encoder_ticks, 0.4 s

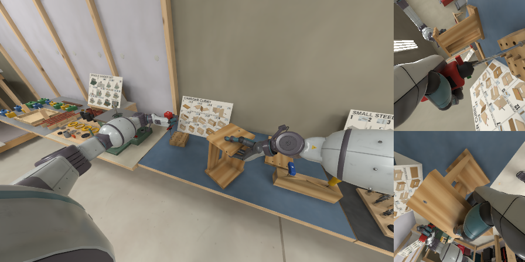R joints 121 31 -115 106 -52 19 -46, 668 178 1037, 2 100 1, 2 1 -100, 11, tips 21 39 153, 29 71 155, 5 71 154. L joints 49 60 -21 61 -23 68 -2, 794 592 979, 96 -27 -5, 26 96 -10, 0, tips 13 -57 140, 27 -38 131, 8 -44 97. Torso joints 473. Base. Head 33 36. Camera 193 46 1450, 68 44 -59, 54 -84 0
3422,2396,744,3248,1459,2266,1522,11,21,39,153,29,71,155,5,71,154,2605,2732,1808,2747,1788,2817,2030,0,13,-57,140,27,-38,131,8,-44,97,473,0,0,2048,2420,2461

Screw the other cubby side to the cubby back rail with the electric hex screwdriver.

3420,2396,748,3248,1460,2268,1519,0,25,79,135,29,44,142,6,60,148,2601,2727,1812,2741,1792,2822,2021,0,17,-75,133,27,-35,128,9,-39,93,473,0,0,2048,2419,2461
